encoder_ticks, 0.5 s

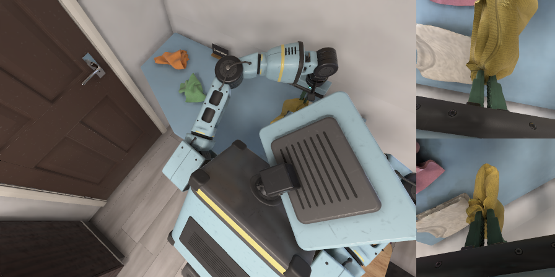R joints 133 12 -79 115 71 -84 104, 455 81 1005, 49 34 -80, -10 94 34, 6. L joints 147 20 -100 76 112 -93 62, 576 99 1006, 1 -1 -100, -11 99 -1, 7. Torso joints 325. Base. Camera 7 23 1746, 22 33 -92, 67 -73 -10
3567,2183,1149,3351,2858,1091,3230,6,3715,2270,906,2912,3323,992,2749,7,325,0,0,2048

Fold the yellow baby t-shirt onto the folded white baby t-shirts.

3575,2066,1141,3243,2854,1124,3194,5,3744,2405,880,3008,3320,986,2758,4,323,-2,-30,1995
